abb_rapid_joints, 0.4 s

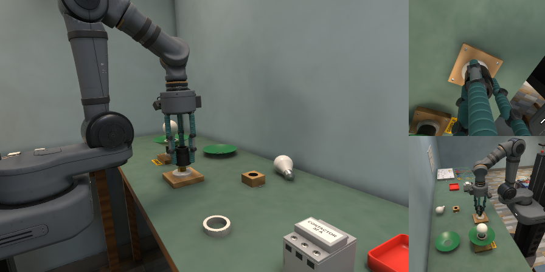R joints -8 1 -9 133 -18 65 11, 417 43 76, 0 -1 -100, -37 -93 1, 45. Torso joints 607. Camera 173 -582 281, 45 87 -21, 88 -47 -6
MoveAbsJ [-7.7,0.7,-9.0,133.2,-18.4,65.4,11.3], vmax, fine, tool0;
g_MoveTo 45.2;
Set_torso [606.5];

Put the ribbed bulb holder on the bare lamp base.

MoveAbsJ [-8.2,-0.2,-8.5,133.8,-17.4,64.6,10.0], vmax, fine, tool0;
g_MoveTo 41.7;
